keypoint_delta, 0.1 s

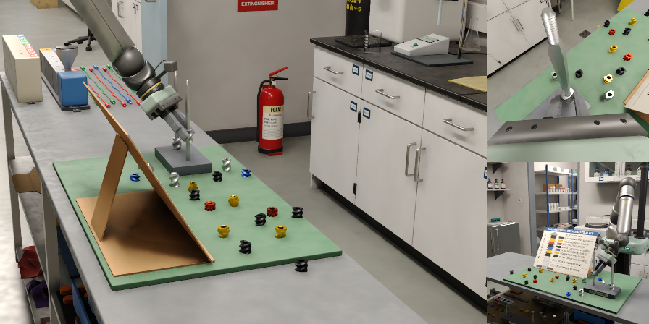R -131 552 1867, 64 73 -22, -33 0 -94, 22. Base. Camera 661, 0 32 95, 100 -1 0

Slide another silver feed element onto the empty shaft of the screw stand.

R500532500493500479507500521 B500500500
